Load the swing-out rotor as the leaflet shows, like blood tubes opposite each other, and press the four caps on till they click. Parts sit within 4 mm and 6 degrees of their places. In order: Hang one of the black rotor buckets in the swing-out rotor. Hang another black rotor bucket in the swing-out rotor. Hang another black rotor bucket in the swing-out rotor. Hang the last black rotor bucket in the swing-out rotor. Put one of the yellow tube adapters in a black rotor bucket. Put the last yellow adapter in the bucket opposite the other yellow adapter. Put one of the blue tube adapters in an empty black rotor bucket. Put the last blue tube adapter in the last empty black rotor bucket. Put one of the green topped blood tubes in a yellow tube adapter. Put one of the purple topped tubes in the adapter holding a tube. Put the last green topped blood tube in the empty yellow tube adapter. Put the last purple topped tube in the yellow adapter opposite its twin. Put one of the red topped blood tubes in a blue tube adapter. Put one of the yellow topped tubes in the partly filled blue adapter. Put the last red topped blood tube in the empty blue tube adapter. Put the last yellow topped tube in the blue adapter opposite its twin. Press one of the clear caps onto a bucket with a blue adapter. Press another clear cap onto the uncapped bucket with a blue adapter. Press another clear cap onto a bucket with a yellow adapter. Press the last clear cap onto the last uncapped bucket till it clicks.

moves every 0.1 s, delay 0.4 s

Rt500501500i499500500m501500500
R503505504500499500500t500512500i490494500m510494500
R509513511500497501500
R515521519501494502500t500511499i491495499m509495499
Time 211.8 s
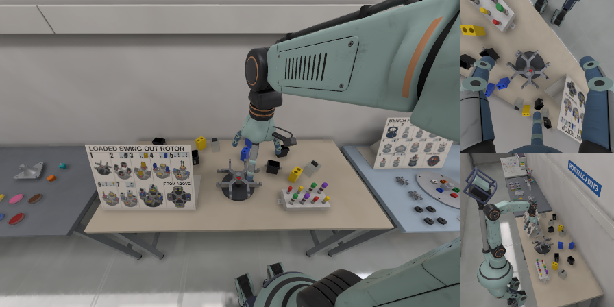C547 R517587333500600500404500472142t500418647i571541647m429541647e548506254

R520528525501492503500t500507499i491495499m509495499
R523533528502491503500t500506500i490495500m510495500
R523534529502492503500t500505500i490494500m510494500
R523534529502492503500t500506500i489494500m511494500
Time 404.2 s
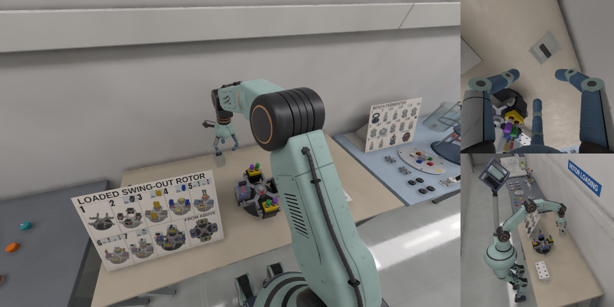C547 R487632390500600499566501575067t500459647i536521646m464521647e520545316

R500509500
hold
R500502500
hold
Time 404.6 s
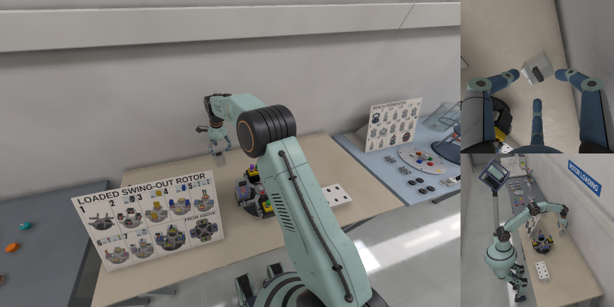C547 R481642394500600499556500583067t500459647i536521646m464521647e517552320

hold
hold
R499503502
R499510504t500505500i496497500m504497500
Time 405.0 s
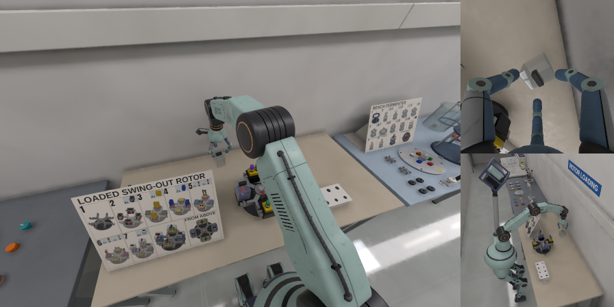C547 R481643394500600500556500583067t500459647i536521646m464521647e517552320

R499524503
R499534501t500505500m504497500
R500527500t500505500i496498500m504498500
R500513500t500505500i496498500m505498500
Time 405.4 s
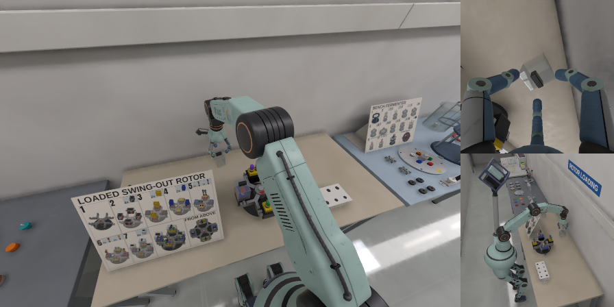C547 R481645395500600500556500583066t500459647i535521646m464521647e517554321

Rt500501500i496498500m501500500
Rt500501500i499500500m501499500
Rt500505499i495497499m505496499
Rt500507498i493496498m508494498
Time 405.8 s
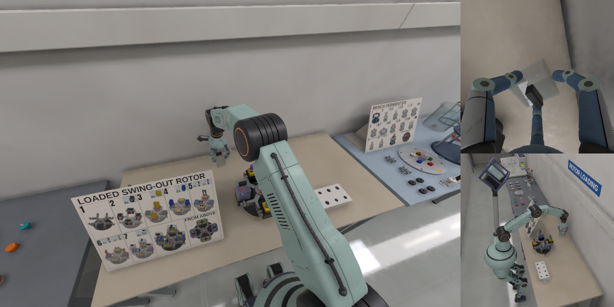C547 R481656395500600500556500583056t500465647i531518646m469519647e516559323

hold
Rt500507498
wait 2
R501488500500496500500
R501476500500492500500
R501467499501487500500
R502465498500483500500
R505464496500482500500
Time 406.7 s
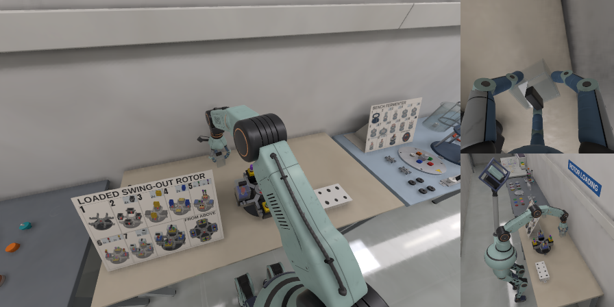C547 R481656395500600500556500583053t500466647i529517646m469518647e516558323

R508466493500482500500
R512468489500481499500
R516471486500481499500
R519474483500482500500m507493497
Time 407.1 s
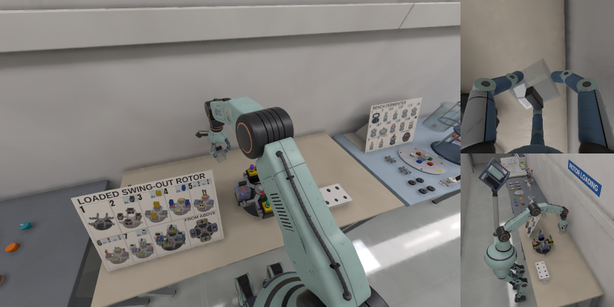C547 R482641395500600500537500593053t500466647i529517646m469518647e518550319

R522477481499482500500
R524481480499481500500
R525484479500481500500
R525486478500482499500
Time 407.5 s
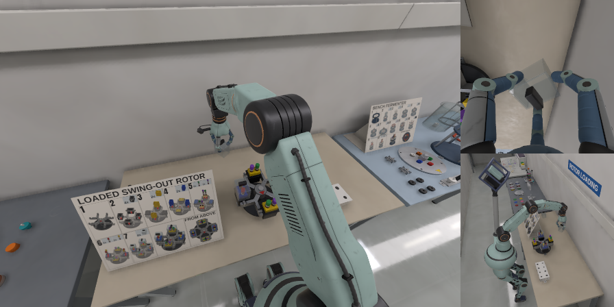C547 R488628390500600501509499600053t500466647i529517646m469518647e523538312

R525487478500482499500
R526487478499481499500
R526487478499481499500
R526488478500482500500
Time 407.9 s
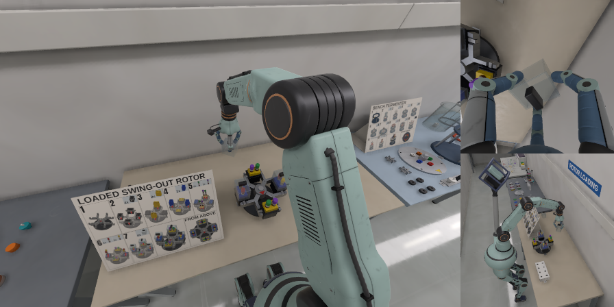C547 R498620381499600501480499598053t500466647i529517646m469518646e530527302

R526489477500482500500
R526491477499482499500
R525494478499483499500
R521501482500487499500
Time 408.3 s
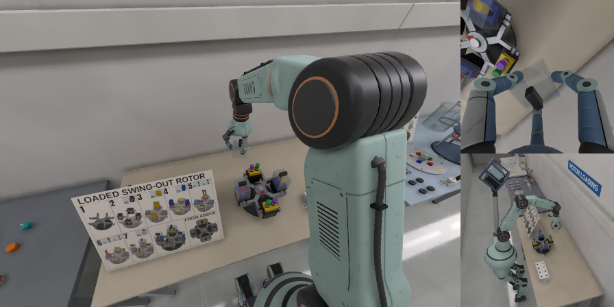C547 R510614371500600501453499588053t500466647i529517646m469518646e536519292

R515507487500492500500
R508509494
R502507499
R500505500
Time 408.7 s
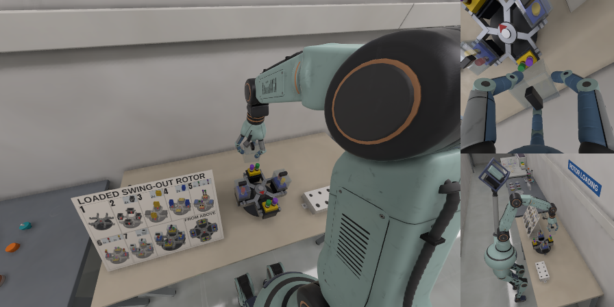C547 R521611362499600501432498573053t500466647i529517646m469518646e541513283

R500502500500500499500
hold
hold
R499503500498500500500
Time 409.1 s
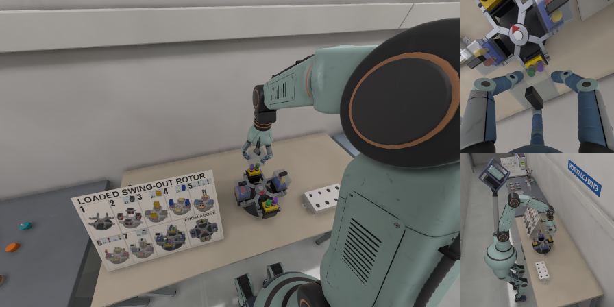C547 R524615359499600501429498570053t500466647i529517646m469518646e541513282

R499507500497499499500
R500513500499499499500i495495498m507494498
R500518499501500499500
R499519496504500499500
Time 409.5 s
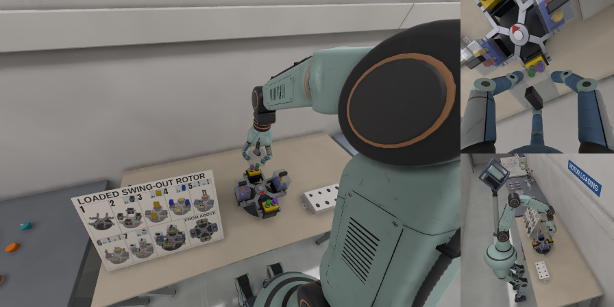C547 R524615359500600501429499570053t500466647i529517646m469518646e541514283

R497519495507500498500
R498516495508500498500
R498514495507500498500
R499510497504500499500
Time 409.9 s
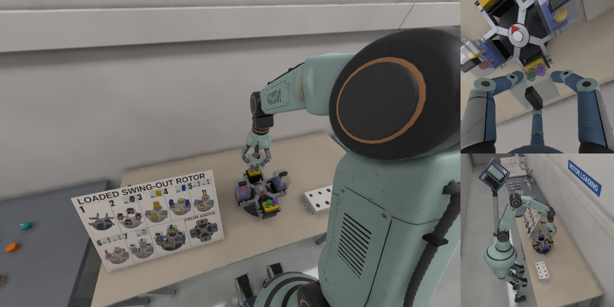C547 R524622359501600500428501569053t500466647i529517646m469518646e540515285

R500507499
R501504502
R502502504
R503501504496500501500
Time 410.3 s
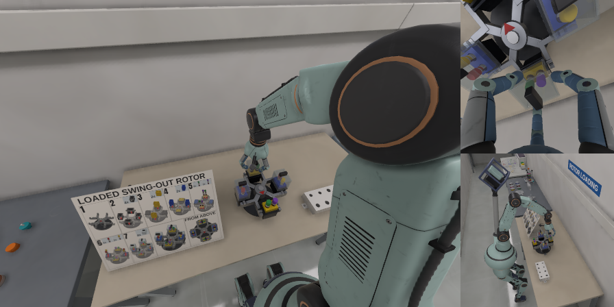C547 R523629357504599511428496569053t500465647i529517646m469518646e539514284

R502502505493500502500
R502503505492500503500
R501503503493500502500i495497499m507493498
R500503501496500501500
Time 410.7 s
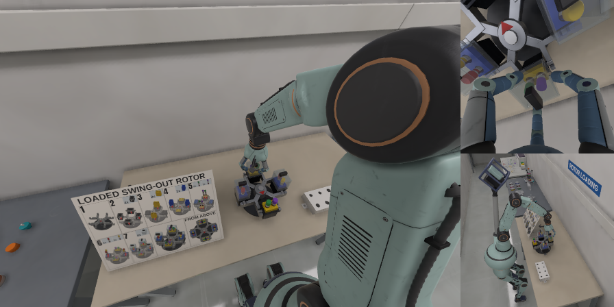C547 R524630358504599510428496569053t500465647i529517646m469518646e539515286

R499502500
R500503499
R500504500
R500504500
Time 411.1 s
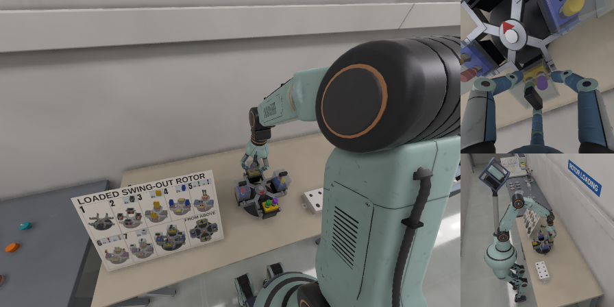C547 R524632359501600499428501569053t500465647i529517646m469518646e539518291

R500502500
R500498500
R500495500
R500494500
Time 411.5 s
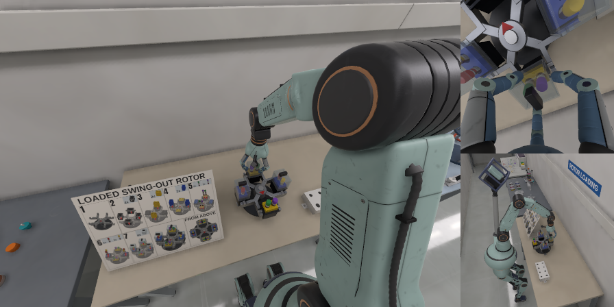C547 R524633359500600499428501569053t500466647i529517646m469518646e539518292

R500495500
hold
hold
hold
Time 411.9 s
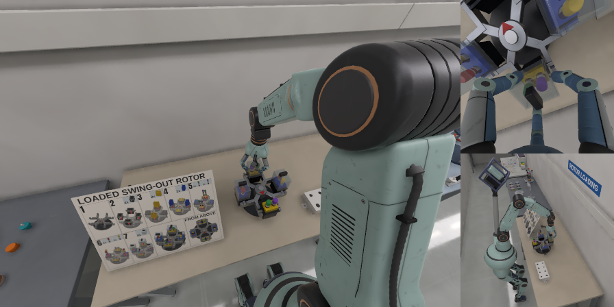C547 R524631359500600499428501569053t500466647i529517646m469518646e539517291

R500494499
R500490499
R500490500
R500492500
R500495500
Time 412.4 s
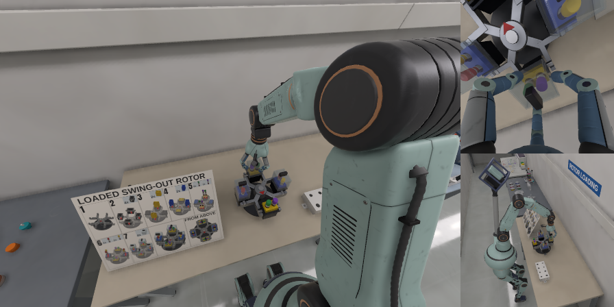C547 R524631359500600499428501569053t500465647i529517646m469518647e539517290

R500497500
hold
hold
hold
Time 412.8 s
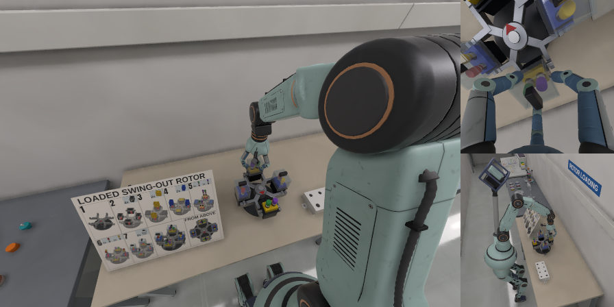C547 R524627359500600499428501569053t500465647i529517646m469518647e540516288

R500501500
R499503500
R499506500
R500507500
R500507500
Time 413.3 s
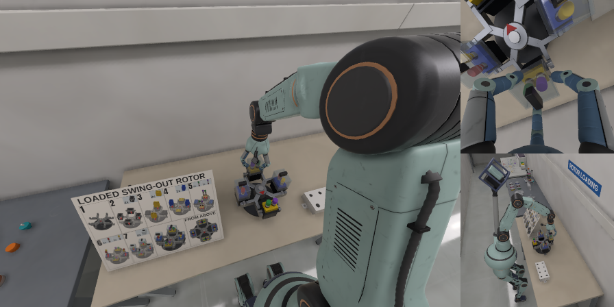C547 R524627359500600499428501569053t500465647i529517646m469518647e540516289

R500507500
R500505500
R500503500t500505499i497497499m505496499
Rt500502500i499499500m502498500
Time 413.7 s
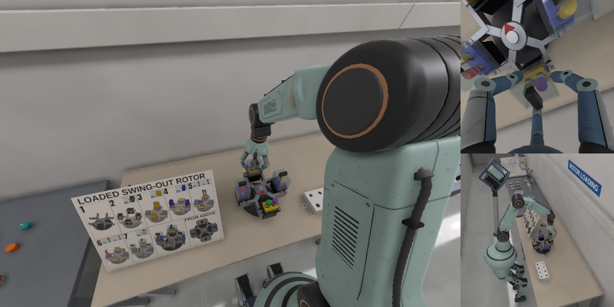C547 R524630359500600499428501569053t500465647i529517646m469518647e539517290

Rt500499500i501501500m499500500
Rt500497500i503502500m497501500
Rt500495500i505503500m496502500
Rt500494500i505503500m495503500
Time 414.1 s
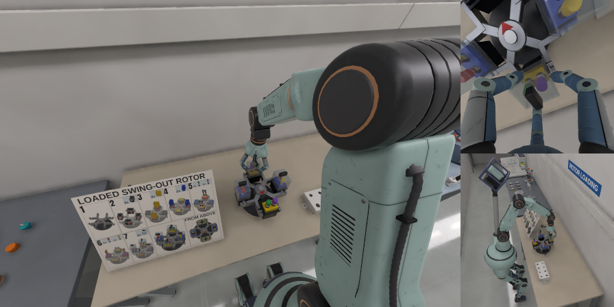C547 R524632359500600499428501569054t500465647i529517646m469518647e539518291

Rt500496500m498502500
Rt500499500i502501500
hold
hold
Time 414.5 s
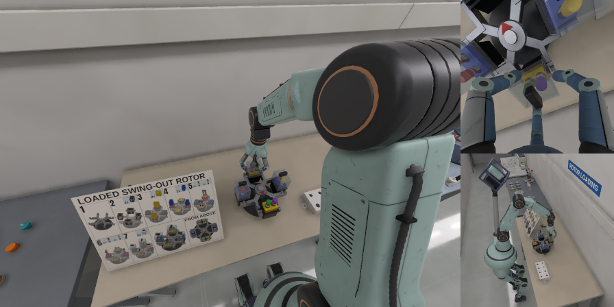C547 R524632359500600499428501569063t500460647i533520646m465520647e539518291

R500490499
R500479499
R500468500
R500459500
R500455500
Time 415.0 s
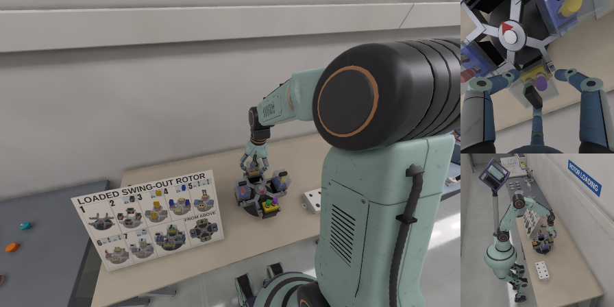C547 R524630359500600499428501569066t500459647i535521646m464521647e539517290

R500455500
R500455501
R500456500
R500464500
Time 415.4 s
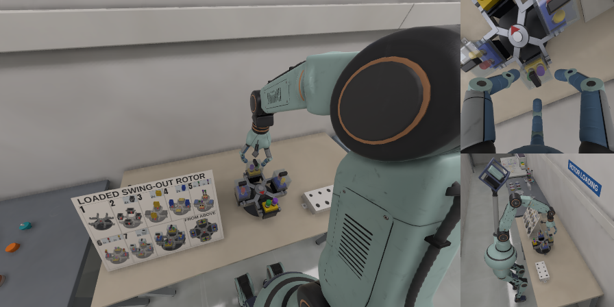C547 R524613359500600499428501569066t500459647i535521646m464521647e541513283

R500476500
R500487500
hold
hold
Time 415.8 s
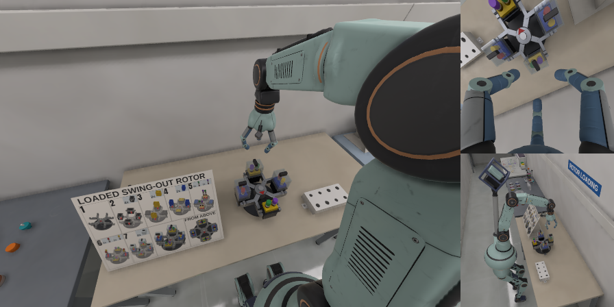C547 R524595359500600499428501569066t500459647i535521646m464521647e542511277

hold
hold
hold
B500502500
B500507500
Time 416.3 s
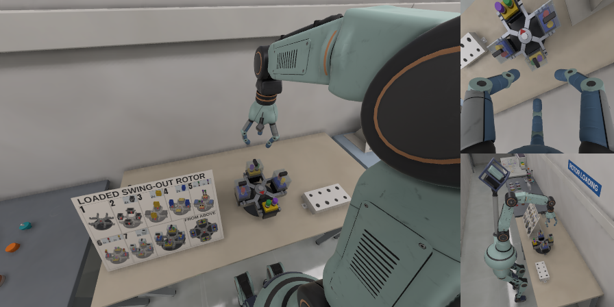C547 R524592359500600499428501569066t500459647i535521646m464521647e542511276

B500513500
R498500500 B500519500
B500524500
B500528500
B500531500
B500533500
